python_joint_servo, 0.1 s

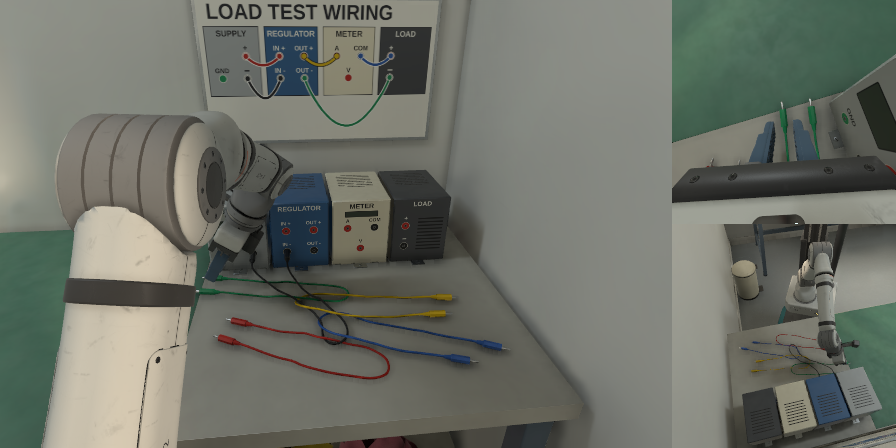R joints -15 30 85 32 69 -101, 595 262 56, -12 48 -87, 97 24 0, 22. Torso joints 268. Base. Camera 54 -167 480, 84 30 -45, 34 -94 1
arm.servo_j([-0.269, 0.516, 1.476, 0.561, 1.199, -1.767])
arm.gripper.move(0.022)
torso.move(0.268)
base.move(0.000, 0.000, 0.000)

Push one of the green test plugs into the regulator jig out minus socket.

arm.servo_j([-0.274, 0.523, 1.471, 0.559, 1.211, -1.789])
